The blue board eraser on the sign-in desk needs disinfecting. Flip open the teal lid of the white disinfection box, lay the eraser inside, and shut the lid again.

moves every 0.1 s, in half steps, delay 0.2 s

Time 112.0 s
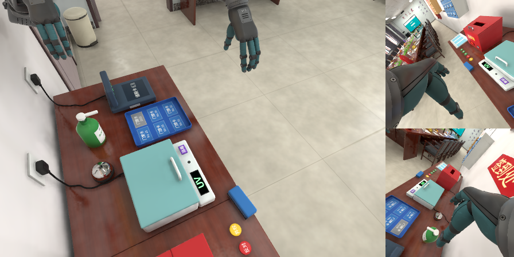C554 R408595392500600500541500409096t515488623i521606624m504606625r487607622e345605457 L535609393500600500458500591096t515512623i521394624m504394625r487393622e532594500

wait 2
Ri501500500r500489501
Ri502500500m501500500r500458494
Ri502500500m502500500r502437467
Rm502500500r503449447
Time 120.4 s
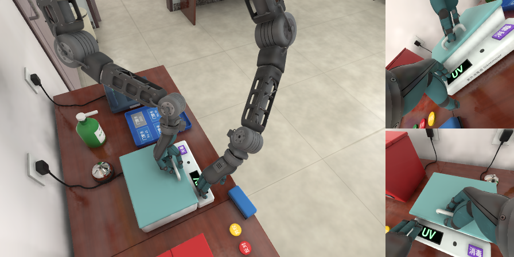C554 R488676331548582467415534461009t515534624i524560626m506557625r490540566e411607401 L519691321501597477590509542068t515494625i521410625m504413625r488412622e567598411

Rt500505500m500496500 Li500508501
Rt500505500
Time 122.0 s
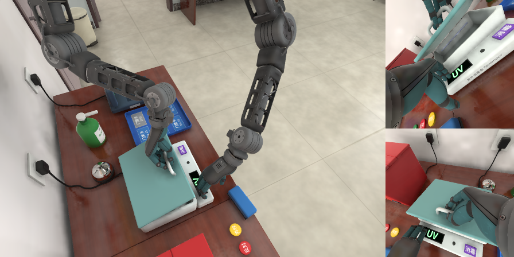C554 R483661329555579471418543462000t518548621i526556624m505542620r490544557e400607399 L519691321501597477590509542067t515494625i521412625m504413625r488412622e567598411

R421438463506500486500e430490497
R414446458506502486500t504533478i496480490m499494498r500499499e430486497
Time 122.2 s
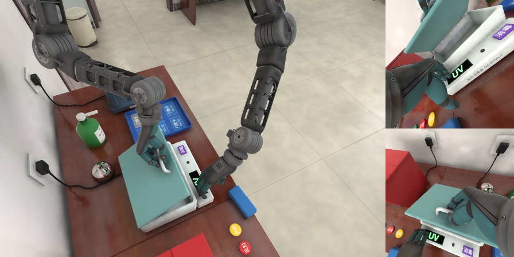C554 R476652326560575473421549463000t517548621i523556624m505541619r490544557e390606398 L519691321501597477590509542067t515494625i521413625m504413625r488412622e567598411

R411460457506502486500m500496500e432484500
R411472457507502487500e437484502
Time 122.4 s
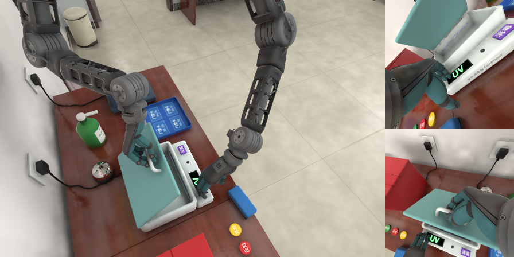C554 R470647323563573475424553464000t516548621i523556624m505540617r490544557e386605398 L519691321500597477590509542067t515494625i521413626m504413625r488412622e567598411

R415484460506502490500i496480490m500498503e445484503 Li500511500
R420494461504502491500e452484503
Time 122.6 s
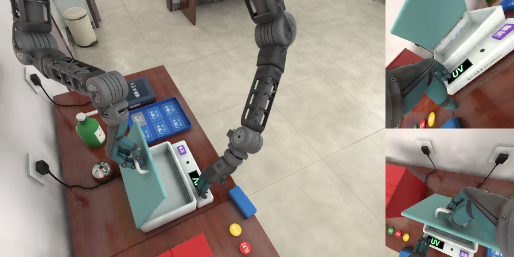C554 R460641318569569477428561466000t516548621i523555624m505540616r490544556e376603398 L519691321500597477590510542067t515494625i521412626m504413625r488412622e567598411

R427502466503502494500e460486506
R434508470502504495500i495480489m500499504e467488506 L508512507
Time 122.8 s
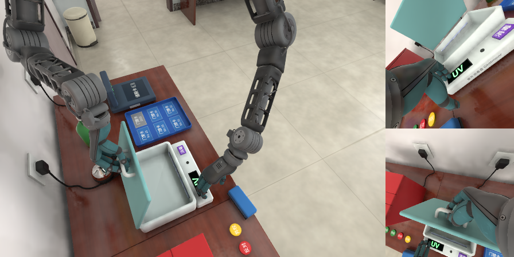C554 R454640315571567479431564467000t516548621i523555624m505540615r490543556e374602398 L519691321500597477590510542067t515494625i521412626m504413625r488412622e567598411

R446512475500504496500 L515500508
R456512481501502497500t505535477m500500505 L522486504503498494500i501511499
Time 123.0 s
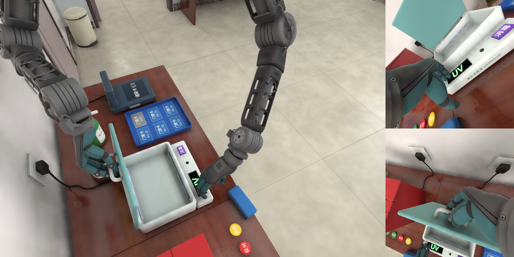C554 R447639312574564481433567468000t516547621i524555624m505540616r490543556e369601398 L519691321500597477590509542067t515494625i521412626m504413625r488412622e567598411

R473510487 L535472493503496494500i501506499
L546464480503494496500i500495500
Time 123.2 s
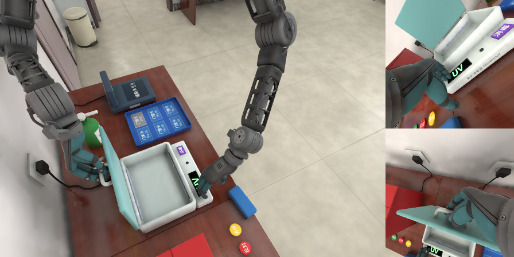C554 R441640309576562481435569469000t516548621i524555624m505540616r490543556e367600399 L520690322501597478590509542064t515494625i521417626m504413625r488412622e568597411

Ri495479489m500497502 L560470472503492496500i500491501
L565482469502492495500i499491500
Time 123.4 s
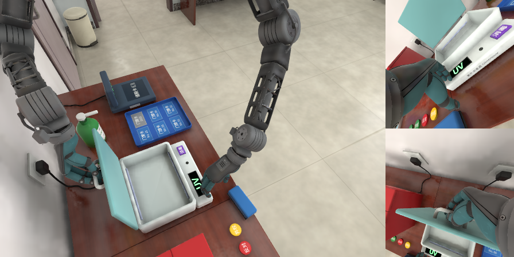C554 R438641308576562482435570469000t516548621i524555624m505542618r490543556e365599399 L525687321504598479590506544061t515494625i522423625m504413625r488412622e572594411

L561490465502492495500
L556498470503492496500
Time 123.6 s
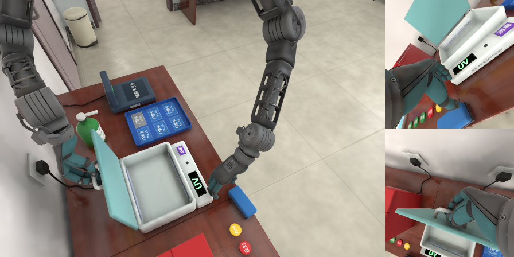C554 R438641308576563482435570469000t516548621i524555624m505542618r490543556e365599399 L530685319505598480589505546064t515494625i521418626m504413625r488412622e573593411

L549504473503494496500i500499500
Ri496479488m500498502 L540512478503494496500
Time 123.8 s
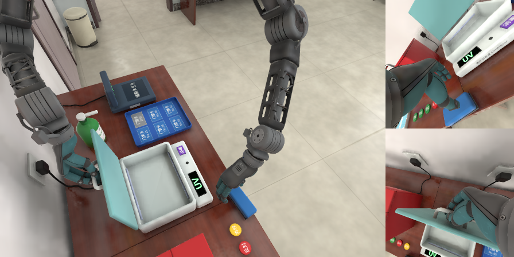C554 R438641308576563482435569469000t516548621i523555624m505542618r490543556e365599399 L538683314508598481587502549066t515494625i521414625m504413625r488412622e573592408

R500502500499504498500 L529518482
L518520488
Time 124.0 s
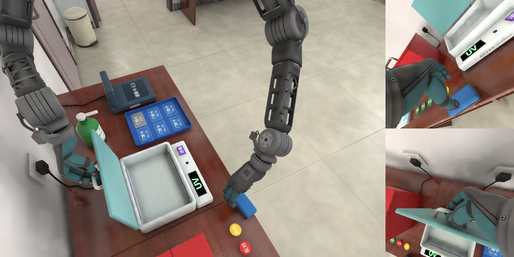C554 R438641308576563482435569469000t516548621i523555624m505541619r490543556e365599399 L542684312509598482586501551066t515494625i521413625m504413625r488412622e573592407

L509514495500498500500
Rt504535477m500499503
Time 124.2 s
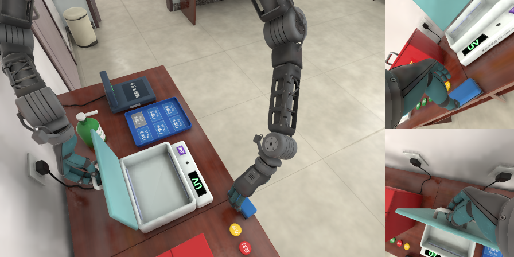C554 R438641308576563481435570469000t516548621i523555624m505542619r490543556e365599399 L545686310510598482585500552066t515494625i521413625m504413625r488412622e571593405

L501502502
hold
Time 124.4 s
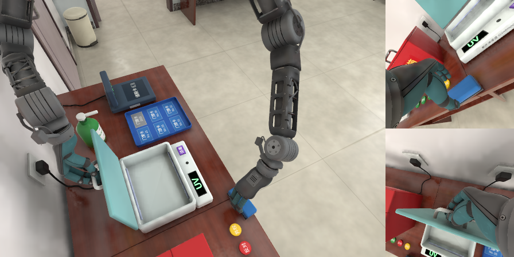C554 R438641308576562481435570469000t516548621i523555624m505542619r490543556e365599399 L546687310510598482585501553066t515494625i521413625m504413625r488412622e570593404

hold
hold
